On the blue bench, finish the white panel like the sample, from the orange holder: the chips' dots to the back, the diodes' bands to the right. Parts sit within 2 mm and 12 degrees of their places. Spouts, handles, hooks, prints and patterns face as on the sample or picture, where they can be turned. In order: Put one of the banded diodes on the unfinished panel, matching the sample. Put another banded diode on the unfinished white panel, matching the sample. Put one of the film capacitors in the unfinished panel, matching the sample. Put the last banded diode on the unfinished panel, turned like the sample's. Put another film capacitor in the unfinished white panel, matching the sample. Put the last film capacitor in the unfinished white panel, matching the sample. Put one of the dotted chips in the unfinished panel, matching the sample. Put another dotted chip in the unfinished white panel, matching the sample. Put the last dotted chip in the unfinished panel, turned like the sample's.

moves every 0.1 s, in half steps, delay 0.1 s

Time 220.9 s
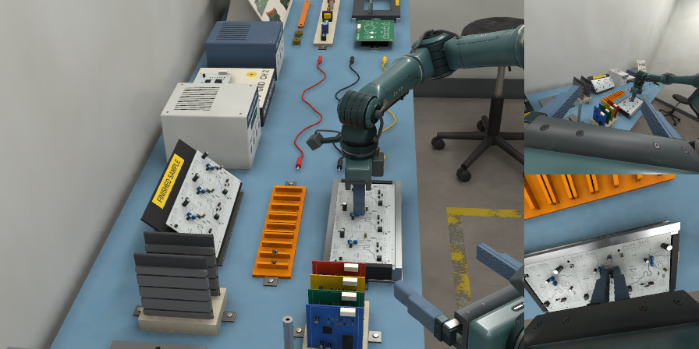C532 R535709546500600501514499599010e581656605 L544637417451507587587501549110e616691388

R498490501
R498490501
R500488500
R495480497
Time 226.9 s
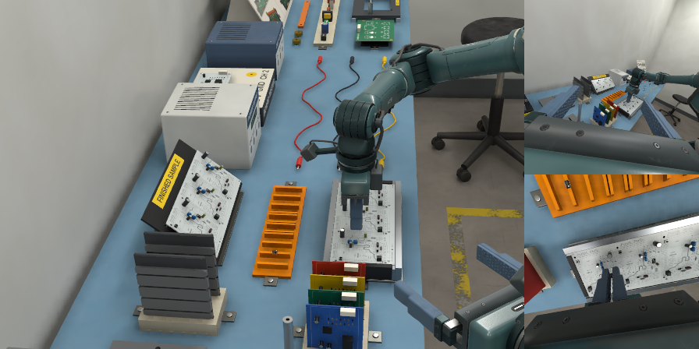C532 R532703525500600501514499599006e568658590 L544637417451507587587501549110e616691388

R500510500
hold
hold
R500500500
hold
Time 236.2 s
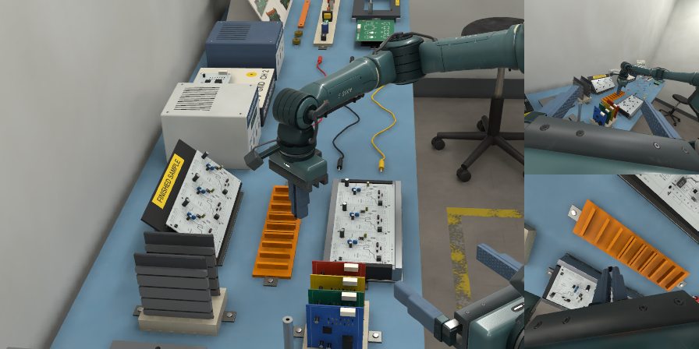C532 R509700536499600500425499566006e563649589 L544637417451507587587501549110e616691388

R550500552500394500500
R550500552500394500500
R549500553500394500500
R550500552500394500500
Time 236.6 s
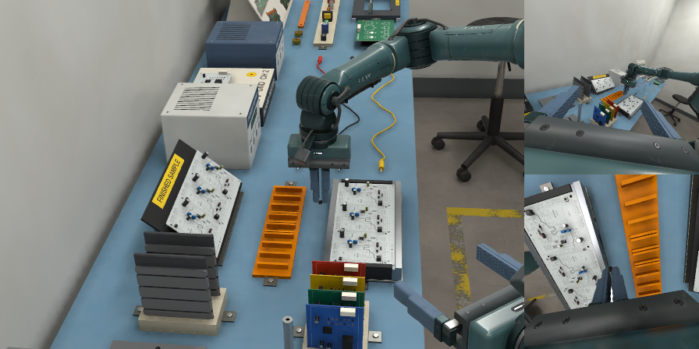C532 R519700547499600500400499497006e572646601 L544637417451507587587501549110e616691388

R550500552500394500500
R550498552500394500500
R549498553500394500500
R548500551500396500500
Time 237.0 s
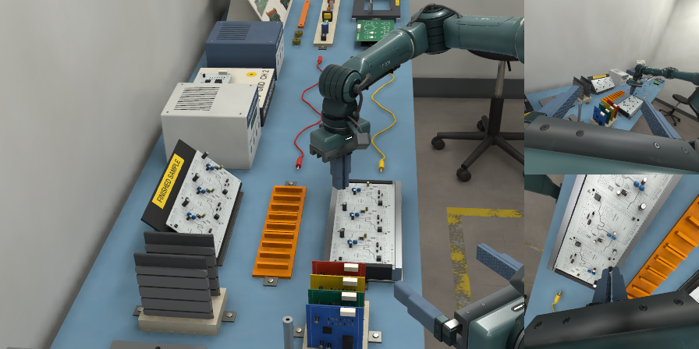C532 R528700556499600501423500436006e580644609 L544637417451507587587501549110e616691388

R546504550500400500500
R537510539500418500500
R527516527500442500500
R513522512500470500500
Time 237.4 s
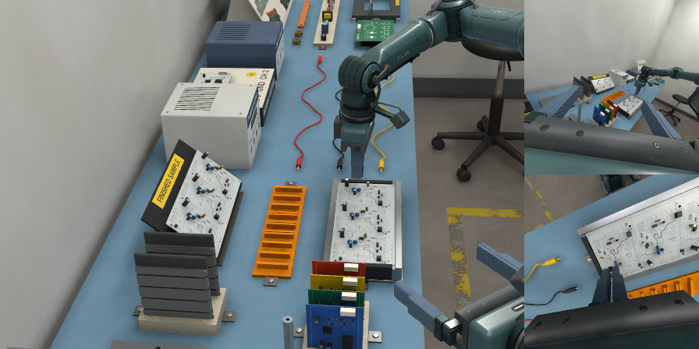C532 R538702566499600501481501402006e593641617 L544637417451507587587501549110e616691388

R504522505
R500516500501498502500
R500510500
R500504500500500500500
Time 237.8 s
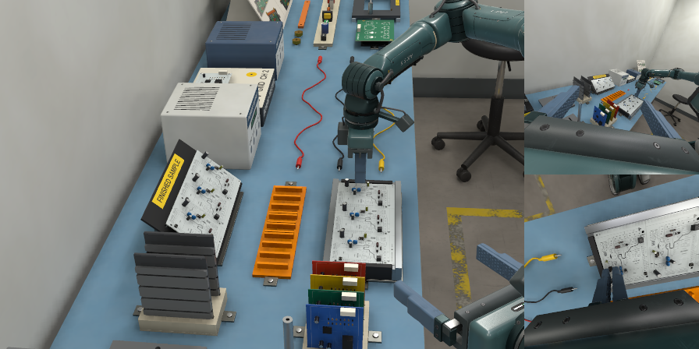C532 R538705567498600501486501401006e594642617 L544637417451507587587501549110e616691388

hold
R500500500
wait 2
R501506502500500497500
R501510502499500496500
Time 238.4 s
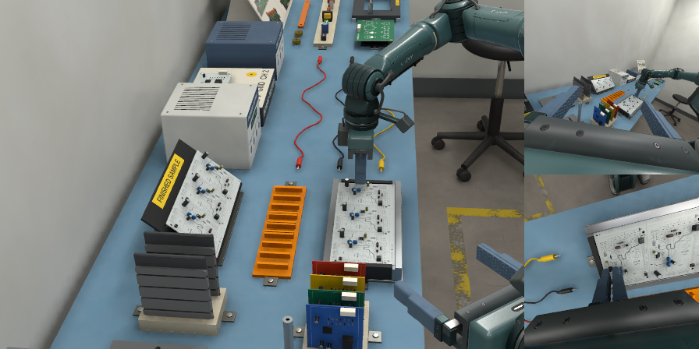C532 R538705567499600501486501401006e594642617 L544637417451507587587501549110e616691388

R503510500499500496500
R502508499499500496500
R500508500
R500506500
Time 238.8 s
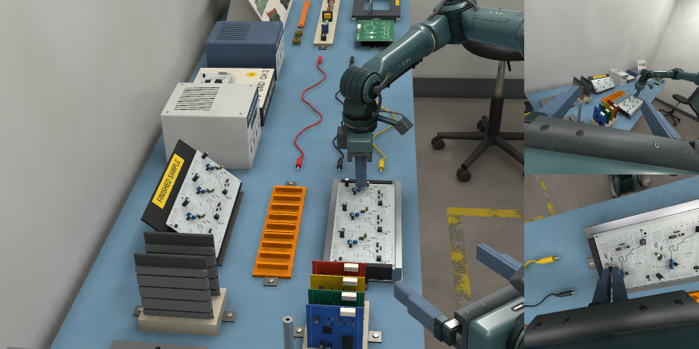C532 R538707567502600501486501401006e593643617 L544637417451507587587501549110e616691388

R500504497
hold
R499502498
R496502501
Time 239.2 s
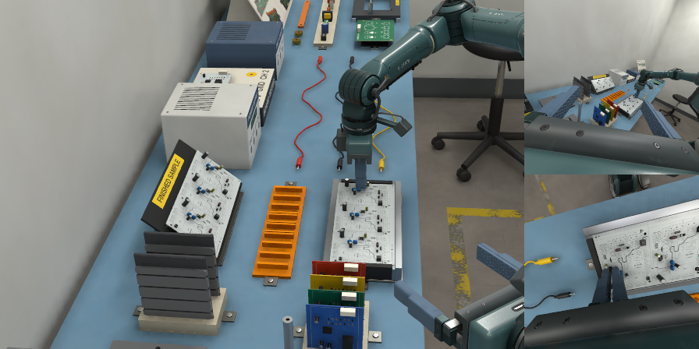C532 R538708567502600501486501401006e593643617 L544637417451507587587501549110e616691388

R497502500500500503500
R500502500501500504500
R500500500501500504500
hold
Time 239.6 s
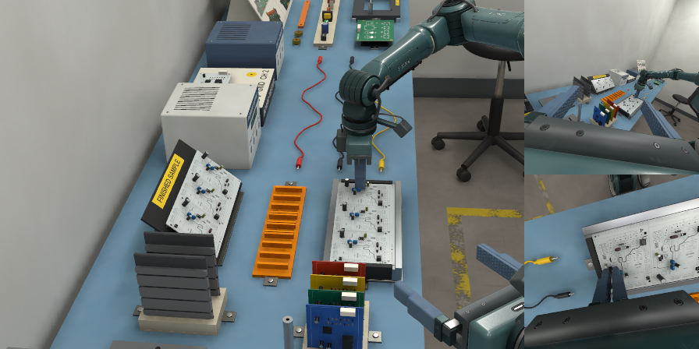C532 R538708567500600501486501401006e593644617 L544637417451507587587501549110e616691388

hold
R500504500498502504506
R500506500499502508500
R500506500
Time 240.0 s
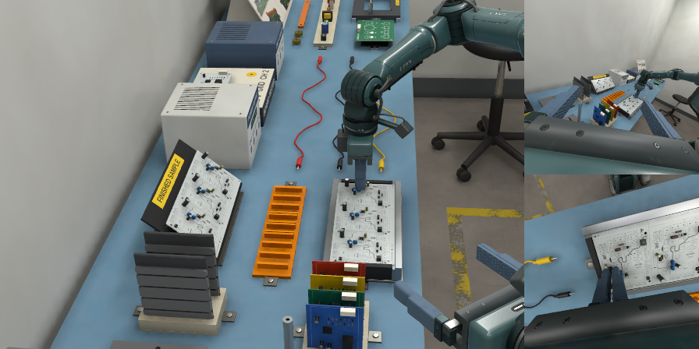C532 R538709567498600501485500401006e595643617 L544637417451507587587501549110e616691388

R500506500
R501504502
R501502502
R501500502
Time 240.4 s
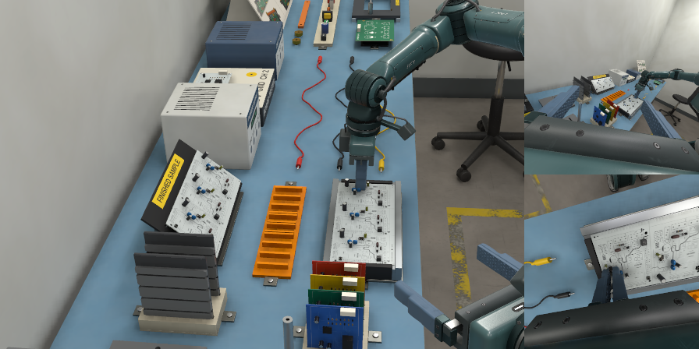C532 R538709567496600501485500401006e595643618 L544637417451507587587501549110e616691388

hold
hold
R500500500500500500510
R500500500500500500504
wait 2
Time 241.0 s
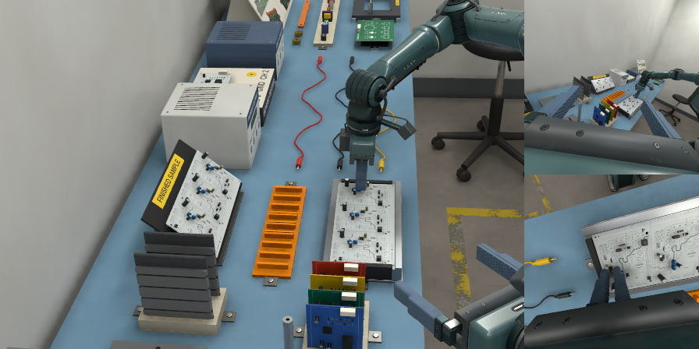C532 R538709567496600501485500401010e595643618 L544637417451507587587501549110e616691388

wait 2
R500498500
R500496500
R500492500
R500490500
R500486503
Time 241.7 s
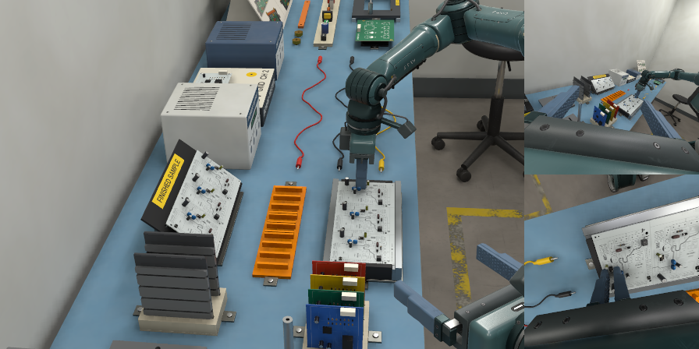C532 R538707567496600501485500401010e595643618 L544637417451507587587501549110e616691388

R500482503
R501478502
R500480500
R500488500
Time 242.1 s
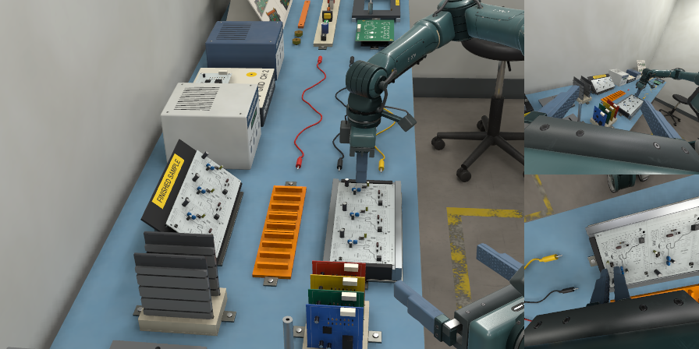C532 R539703567496600501485500401010e596642618 L544637417451507587587501549110e616691388

R500496500
hold
hold
R503498497500506497530
R507492496499514493500
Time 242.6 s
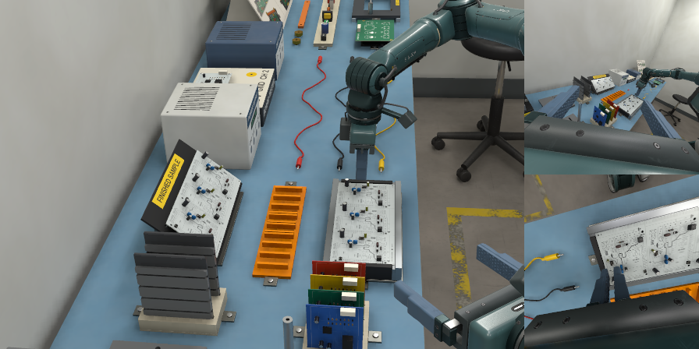C532 R539703567497600501484500401012e595641618 L544637417451507587587501549110e616691388

R518480490495532483500
R530468482492550475500
R536456477486562469500e500486503
R538448477482568470500e512484508
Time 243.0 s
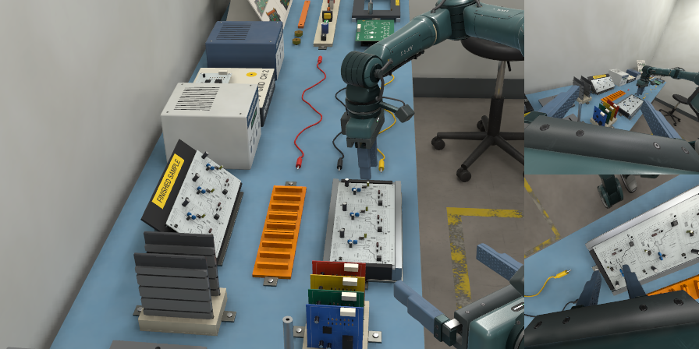C532 R544697564511599494454500411040e594640618 L544637417451507587587501549110e616691388

R540452479478570472500e529482515
R541460477475570474500
R540472476472570477500
R543484476469570480500
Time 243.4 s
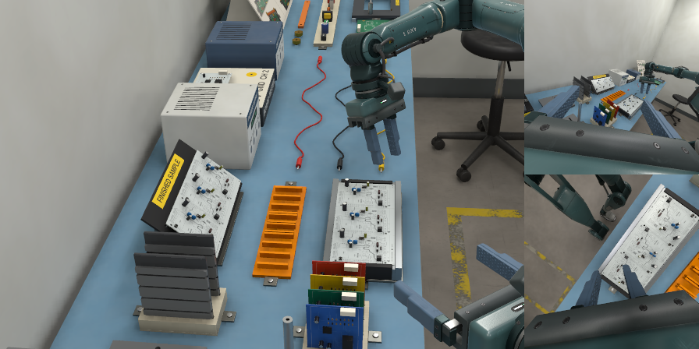C532 R553688559520593468416499445040e603637622 L544637417451507587587501549110e616691388

R540494476466570485500
R538498477465570491500
R538500477466566495500
R534500481470560497500
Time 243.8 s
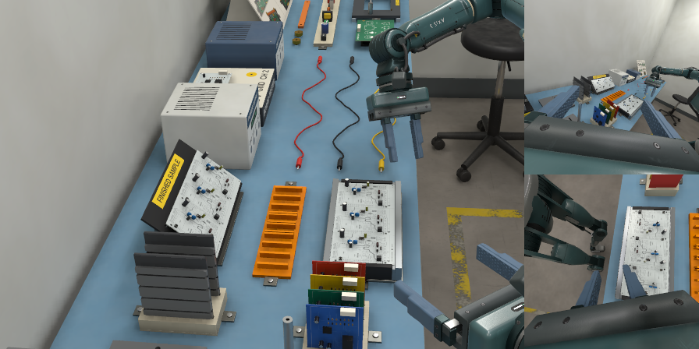C532 R561688554503579439400498493040e623631626 L544637417451507587587501549110e616691388

R522498486479542500500
R512498492489524502500
R505500496
hold
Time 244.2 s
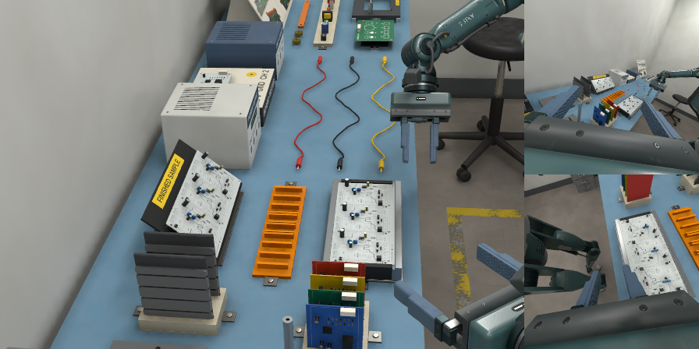C532 R564688552489573432401498514040e633626625 L544637417451507587587501549110e616691388

hold
R500500500500500500500
hold
hold
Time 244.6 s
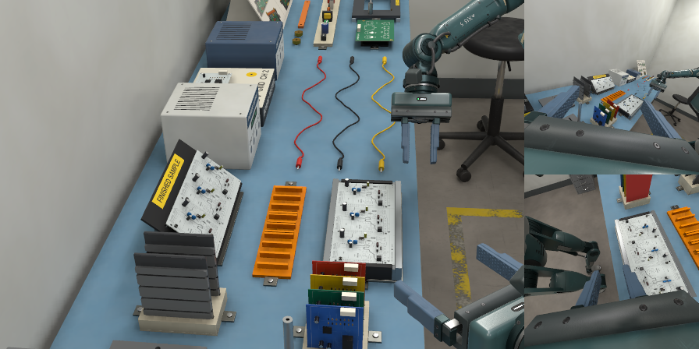C532 R564688552489572432401498514040e633626625 L544637417451507587587501549110e616691388

hold
hold
hold
hold
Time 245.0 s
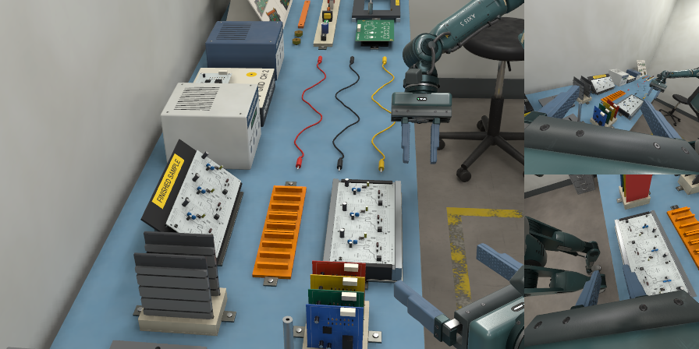C532 R565688552489573432401498514040e633626625 L544637417451507587587501549110e616691388

done
